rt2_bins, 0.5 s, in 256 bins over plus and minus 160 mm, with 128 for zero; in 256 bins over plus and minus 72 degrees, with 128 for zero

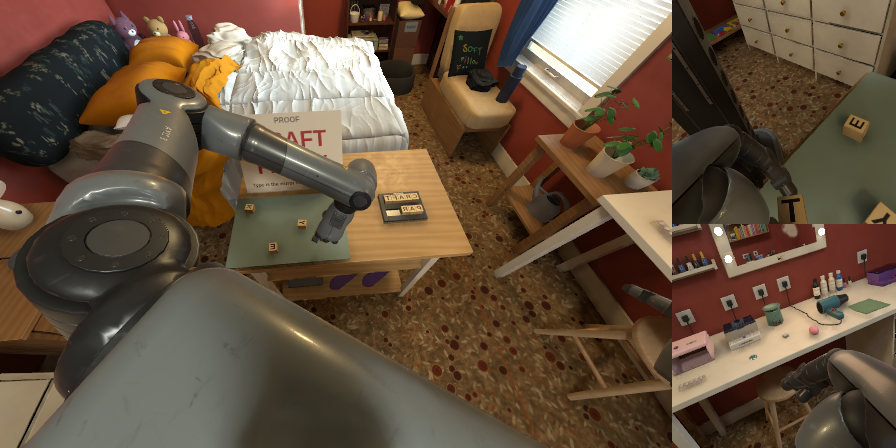R 420 -409 1080, 76 -4 -65, -10 -99 -6, 96, tips 17 -13 122, 29 106 123, 6 107 125, -18 107 121. L 391 226 880, 20 38 -90, 96 12 27, 11, tips 16 -28 123, 25 -66 125, 6 -45 64, -13 -42 57. Base. Head 27 58. Camera 112 32 1448, 48 25 -84, 46 -89 0

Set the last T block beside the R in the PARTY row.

0 128 128 128 128 128 128 0 128 128 128 128 128 128 128 128 128 128 128 128 158 106 132 123 119 190 255 128 128 128 128 128 128 128 128 128 128 127 128 128 128 128 128 128
